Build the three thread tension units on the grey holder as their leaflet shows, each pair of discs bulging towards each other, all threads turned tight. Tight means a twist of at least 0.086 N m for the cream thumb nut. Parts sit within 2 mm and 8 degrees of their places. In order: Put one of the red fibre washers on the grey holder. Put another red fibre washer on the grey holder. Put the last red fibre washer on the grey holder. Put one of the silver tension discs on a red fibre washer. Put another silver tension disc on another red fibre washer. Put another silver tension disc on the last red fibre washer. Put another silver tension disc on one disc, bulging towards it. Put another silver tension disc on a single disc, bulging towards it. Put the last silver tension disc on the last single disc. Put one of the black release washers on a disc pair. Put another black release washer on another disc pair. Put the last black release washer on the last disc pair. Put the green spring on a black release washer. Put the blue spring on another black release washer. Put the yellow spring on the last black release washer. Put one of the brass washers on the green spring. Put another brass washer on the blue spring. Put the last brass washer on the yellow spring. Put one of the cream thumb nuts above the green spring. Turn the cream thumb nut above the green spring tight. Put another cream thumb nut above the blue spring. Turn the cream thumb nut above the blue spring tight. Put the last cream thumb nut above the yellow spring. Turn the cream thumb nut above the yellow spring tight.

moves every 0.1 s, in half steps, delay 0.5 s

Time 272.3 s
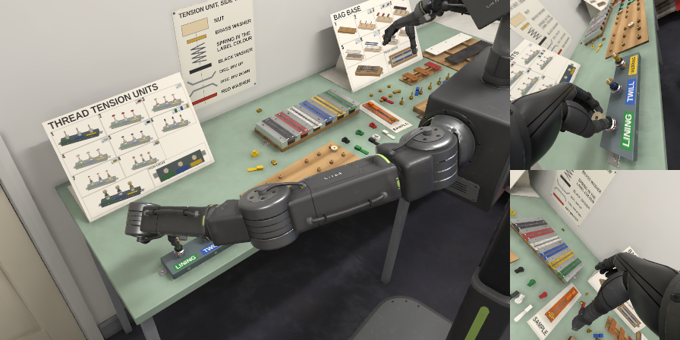C541 R603659576500600500428500569081t513490603i518589604m503590605r489590602l476588586e692630545 L441711433500600500484500401011t518472604i520449605m505449605r491464547l482465543e499642386

Lt500501500i500499500m500499500
Lt499501500i500499500
Lt499502500i500498500m500498500
Lt499502500i500497500m500497500
Lt498506500i500494500m500493500r500501501l500500501
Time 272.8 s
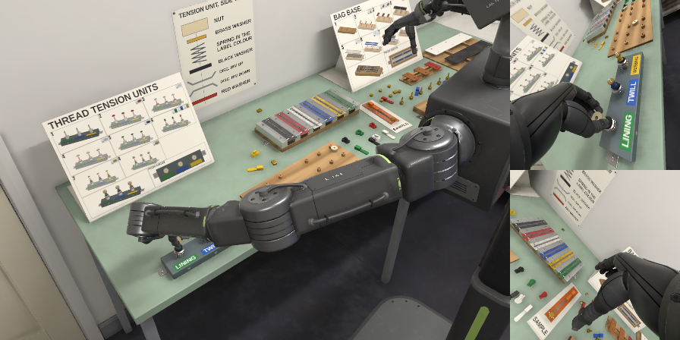C541 R603659576500600500428500569081t513490603i518589604m503590605r489590602l476588586e692630545 L441711433500600500486500401011t518472604i520449605m505449605r491464547l482465543e499642385

Lt495507500r500501504l500501503
Lr500501503
Lt496502500r501502503l501502503
Li499499500r500501504l501501503
hold
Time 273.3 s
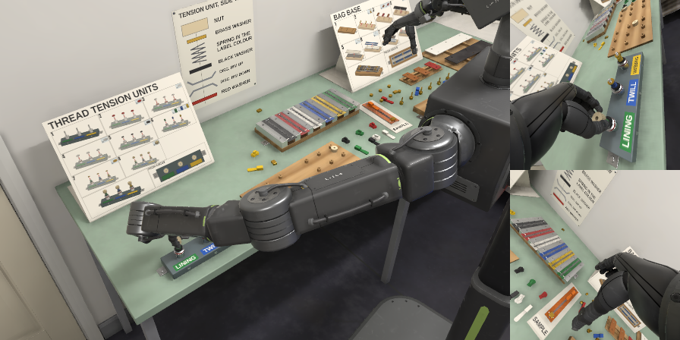C541 R603659576500600500428500569081t513490603i518589604m503590605r489590602l476588586e692630545 L441711434500600500486500401018t519475605i520446605m505446605r491464547l482465543e499642385

Li500499500r500499503
Lr500500502l500500502
hold
hold
